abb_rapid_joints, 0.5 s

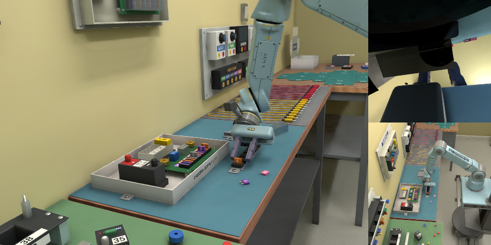R joints 4 53 -6 115 55 74 -7, 509 93 24, 0 83 -56, -100 0 1, 28. Torso joints 517. Base. Camera 230 855 342, 47 -84 -27, -88 -47 -6
MoveAbsJ [4.0,53.2,-5.9,114.6,55.3,74.4,-7.2], vmax, fine, tool0;
g_MoveTo 27.7;
Set_torso [517.1];
Set_base [0.0,0.0,0.0];

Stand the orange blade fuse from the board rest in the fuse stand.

MoveAbsJ [3.5,51.8,-6.3,114.4,54.6,74.6,-5.5], vmax, fine, tool0;
